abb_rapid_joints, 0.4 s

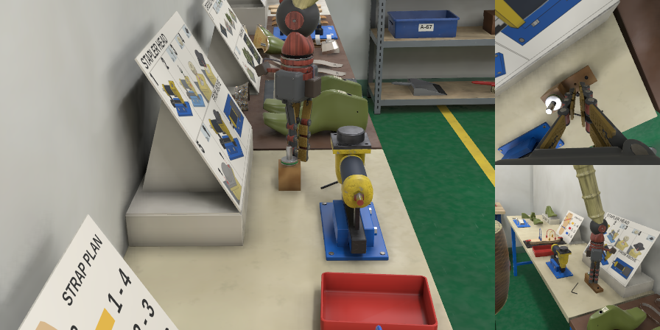R joints 9 39 39 80 0 20 -161, 592 -86 853, 2 0 -100, -47 -88 -1, 7. Torso joints 395. Base. Camera 583 1171 1355, 8 -92 -39, -100 -7 -3
MoveAbsJ [8.8,39.1,39.3,80.4,0.3,19.9,-160.9], vmax, fine, tool0;
g_MoveTo 7.0;
Set_torso [394.6];
Set_base [0.0,0.0,0.0];

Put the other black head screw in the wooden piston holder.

MoveAbsJ [8.6,39.0,39.3,80.5,0.3,19.8,-160.7], vmax, fine, tool0;
g_MoveTo 0.2;
Set_base [0.0,0.1,0.0];
